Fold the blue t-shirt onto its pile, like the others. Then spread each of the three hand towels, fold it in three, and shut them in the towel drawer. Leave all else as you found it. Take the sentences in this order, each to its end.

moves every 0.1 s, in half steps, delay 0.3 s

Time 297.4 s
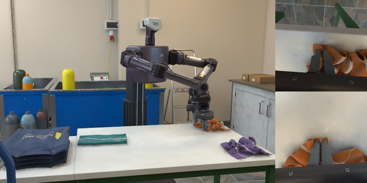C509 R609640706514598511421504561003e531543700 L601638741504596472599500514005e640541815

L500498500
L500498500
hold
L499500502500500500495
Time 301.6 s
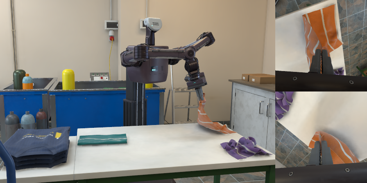C509 R595583684532594486426534558003e499512683 L608579737530593478591465478002e626484807

R480430484482508483500e458456505 L520428477492518476500e467462517
R478432486482508483500e462466506 L521428476493520474500
R477432487482508483500 L523428472495520475500
R477432487482508483500e463472509 L523430470494518477500
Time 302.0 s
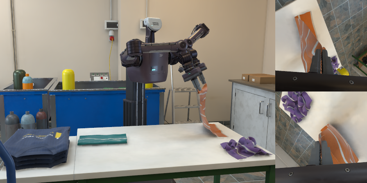C509 R591567680542586471434551556003e489504683 L612563732542586471580450467002e617473811

R480432487481510485500e468462515 L523430470491518477500
R482430488483510486500e476466515 L523428470491520477500
R484430492483510486500e479464517 L524428468490520479500e507500519
R484432492483512486500e481458521 L523430465488520482500
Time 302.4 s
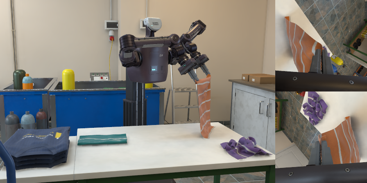C509 R586553676550575457445566551003e481497685 L617548725552576460564435459002e613468815

R484434492485512487500e483456525 L523432462487520484500
R486436493485512487500e486454529 L522434464487520484500
R488450497488510489500e491462525 L516450472490516486500
R491468499492506494500e496476517 L510468485494510491500e517514507
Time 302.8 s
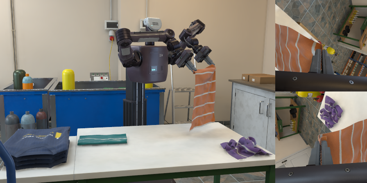C509 R582538674553564444456577546003e475489690 L623532717555564446547423456002e614468820

R496486499e500490507 L504484493
Re502498501 L501496498498500499500
hold
hold
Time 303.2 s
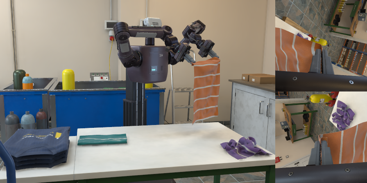C509 R580528673554556437464583542003e474483694 L626523712554556437536417457002e616470822

hold
hold
R499498504 L499498504
R499498504 L499500504
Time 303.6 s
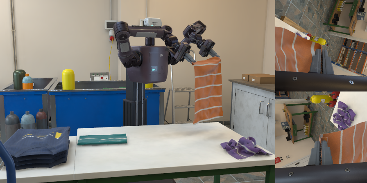C509 R580529673554556437464583543003e474482694 L626523711554556437536417457002e616470822

L499500504
hold
hold
hold
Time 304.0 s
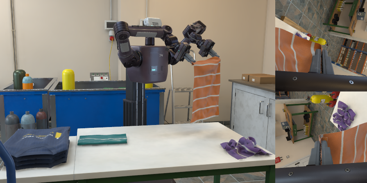C509 R580529673553556437464583543003e474482694 L626523712554556437536417457002e616470822

hold
hold
hold
hold
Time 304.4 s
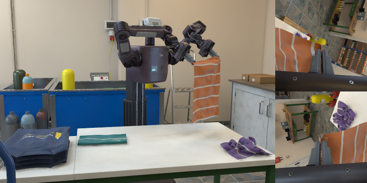C509 R580528673553556437464583543003e474482694 L626523712554556437536417457002e616470822

hold
hold
hold
hold
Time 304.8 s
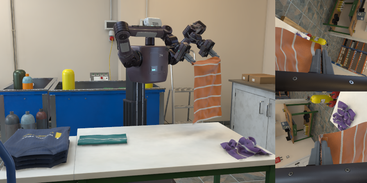C509 R580528673553556437464583543003e474482694 L626523712554556437536417457002e616470822

hold
hold
hold
hold
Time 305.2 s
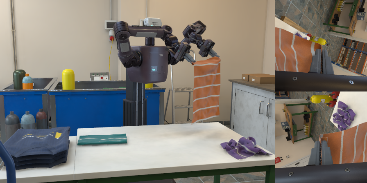C509 R580529673553556437464583543003e474482694 L626523712554556437536417457002e616470822

hold
hold
hold
hold
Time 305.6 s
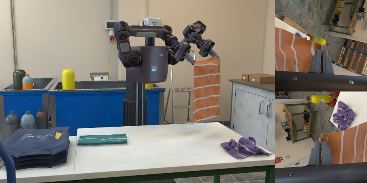C509 R580529673553556437464583543003e474482694 L626523712554556437536417457002e616470822

hold
hold
B500500499
B500500491
B500500477
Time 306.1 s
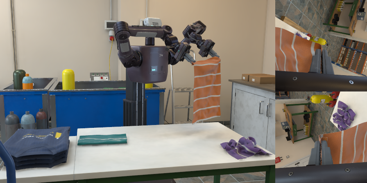C509 R580529673553556437464583543003e474482694 L626523712554556437536417457002e616470822

B500500463
B500500451
B500500441
B500500433
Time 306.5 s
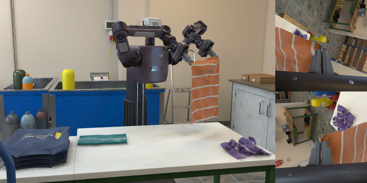C509 R572528669549556433466583545003e467482697 L620523705550556433533417455002e617470816

B500500429
B500500428
B500500428
B500500432
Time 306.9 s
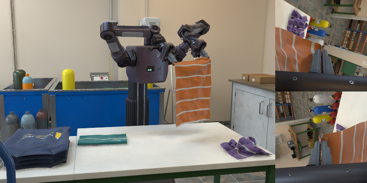C509 R544529660535556425476583550003e447482708 L598523686536556425524417450002e618470795

B500500438
B500500448
B500500460
B500500473
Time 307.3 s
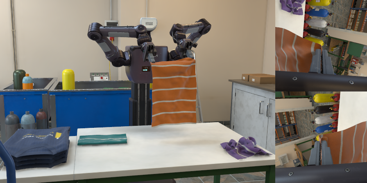C509 R513529657519556419487583554003e428482724 L572523670520556419513417446002e613470774

B500500487
hold
hold
hold
